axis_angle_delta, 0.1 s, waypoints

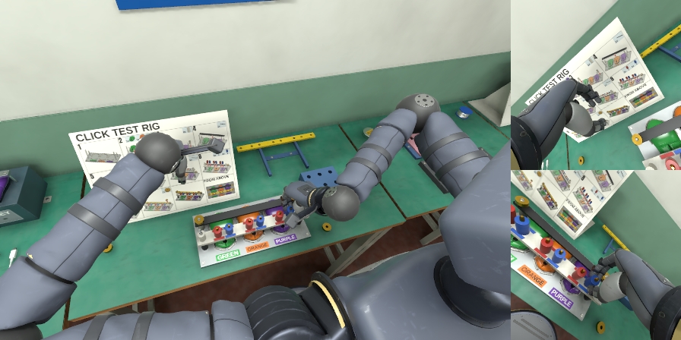R 351 58 114, 1 2 -100, 98 17 1, 15, tips 14 31 125, 23 61 126, 6 60 125, -10 43 56, -22 42 51. L 477 330 222, 0 0 -100, -100 0 0, 32, tips 15 -23 124, 24 -70 125, 6 -70 126, -10 -40 66, -22 -39 59. Base. Camera 64 280 742, 57 -21 -79, -29 -96 5

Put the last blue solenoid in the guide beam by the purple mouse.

right position: -0.1 -0.1 -0.9; rotation: -0.61 -0.79 0.06 0.5; gripper: 0.0; thumb: 0.2 1.3 -0.4; index: -0.2 -0.9 -0.3; middle: 0.0 -0.3 -0.1; ring: 0.0 0.0 0.0; little: 0.1 -0.1 0.1
left position: 0.0 0.0 0.0; rotation: 0.50 -0.08 0.86 0.2; gripper: 3.2; thumb: -0.1 0.0 0.0; index: 0.0 -0.1 0.0; middle: 0.0 0.0 -0.1; ring: 0.0 0.0 -0.1; little: 0.1 0.0 -0.1
base: 0.0 0.0 0.0
